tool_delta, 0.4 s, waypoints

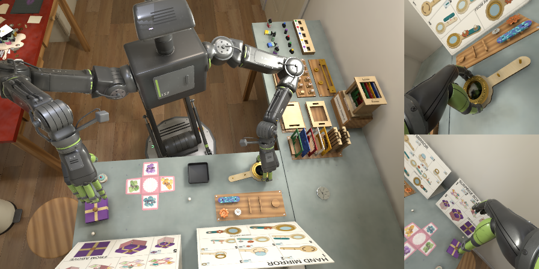R -292 719 204, 0 100 1, 33 1 -94, 96, tips 15 -12 123, 21 106 124, 4 106 125, -13 107 122, -28 104 102. L 283 1117 358, 0 100 0, -26 0 97, 72, tips 15 -4 124, 24 -91 125, 6 -91 125, -10 -43 56, -22 -42 51. Base. Camera 1940, 1 90 43, 100 -1 0

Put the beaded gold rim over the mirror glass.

R500500500500500500500 L500500502500500500485t502483500i500508501m500508500r500500500l500500500 B500500500
